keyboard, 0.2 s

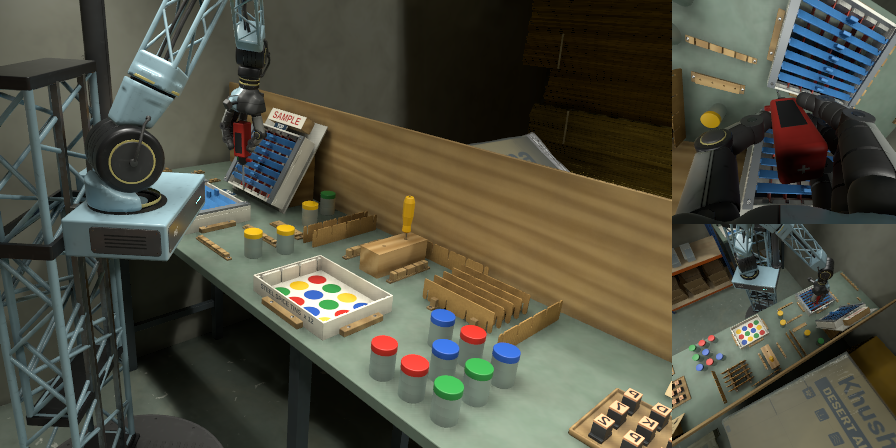R -260 420 1702, -9 99 9, -82 -13 55, 36, tips 0 -26 174, 30 24 178, 0 33 179, -30 -2 173. Base. Camera 672, 2 37 93, 100 -6 0

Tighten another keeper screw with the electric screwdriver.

> a25 r4 w30 e2 x15
